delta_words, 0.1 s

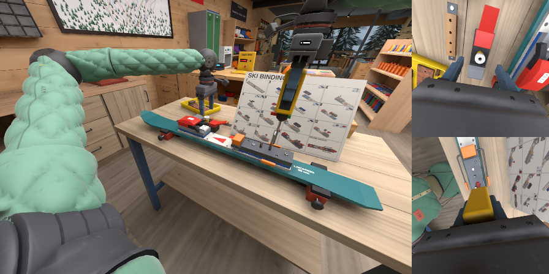R 216 101 358, 0 100 0, 54 0 84, 42. L 4 258 637, 0 100 0, -54 0 -84, 72. Base. Camera 1223, 0 55 83, 100 0 0

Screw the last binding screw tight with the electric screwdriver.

R right 23 near 26 tipaway 0 close 10 L right 1 down 1 B500500500
